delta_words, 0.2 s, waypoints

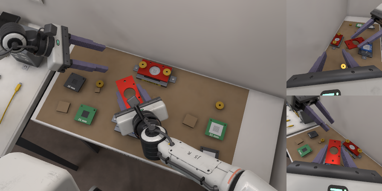R -71 753 321, -29 61 74, 93 0 37, 55. L -158 730 430, 76 64 12, 16 0 -99, 67. Camera 844, -4 92 38, 100 4 0

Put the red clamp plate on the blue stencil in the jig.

R left 13 down 1 near 18 tipnear 1 ccw 14 tipright 1 close 10 L left 1 near 1
